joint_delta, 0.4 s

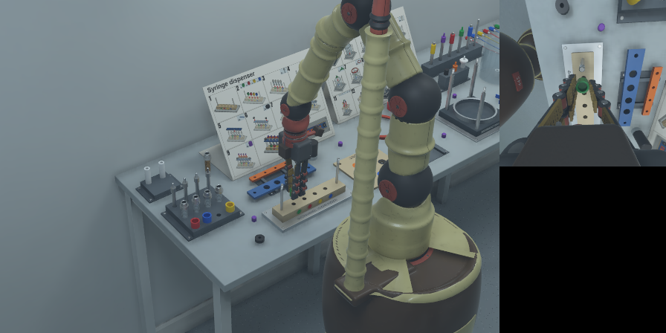R joints -5 1 34 119 0 26 -87, 414 36 96, -1 0 -100, 100 4 -1, 24. Torso joints 267. Base. Camera -969 1108 1460, 67 -45 -59, -56 -83 -1

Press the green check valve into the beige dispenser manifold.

R499512512497498476503477 B500500500
